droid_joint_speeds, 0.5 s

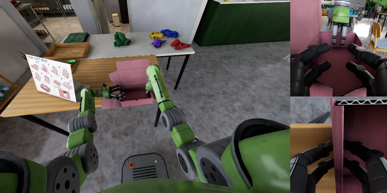R joints -9 10 59 38 46 -129 -37, 596 -121 829, 8 1 -100, -3 100 0, 4, tips 19 -10 146, 18 10 146, -18 10 146, -18 -10 146. L joints 17 25 35 19 130 -131 35, 589 98 894, 2 -100 -8, -100 -2 1, 28, tips 19 22 147, 18 -22 146, -18 -22 146, -18 22 147. Torso joints 630. Base. Camera 103 -8 1468, 59 -7 -80, -12 -99 0

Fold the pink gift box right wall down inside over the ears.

[-0.01, 0.00, 0.01, 0.00, 0.01, -0.01, 0.01, 0.93, 0.001, -0.022, 0.007, 0.000, 0.038, 0.015, 0.000, 0.038, 0.015, 0.000, -0.031, 0.012, 0.00, -0.01, 0.01, 0.00, 0.00, 0.00, 0.00, 0.78, 0.000, 0.000, 0.000, 0.000, 0.000, 0.000, 0.000, 0.000, 0.000, 0.000, 0.000, 0.000, 0.000, 0.000, 0.000, 0.000]
